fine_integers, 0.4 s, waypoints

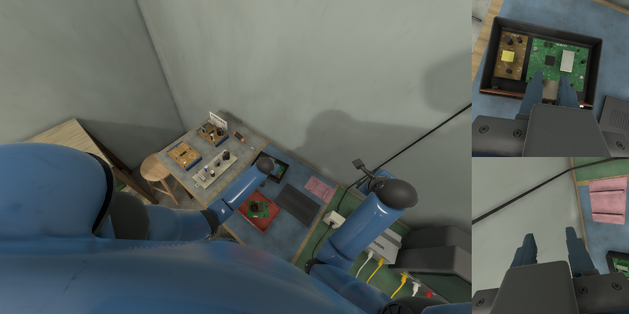R 505 -371 1077, 64 -23 -73, -62 41 -67, 42. L 579 -25 879, 55 -15 -82, -27 -96 0, 23. Base. Camera 99 21 1622, 54 17 -83, 30 -95 0
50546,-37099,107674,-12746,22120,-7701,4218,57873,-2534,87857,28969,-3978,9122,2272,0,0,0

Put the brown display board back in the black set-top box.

50525,-37088,107684,-12746,22119,-7702,4218,57732,-2554,87316,28960,-3993,9138,0,3,1,-3
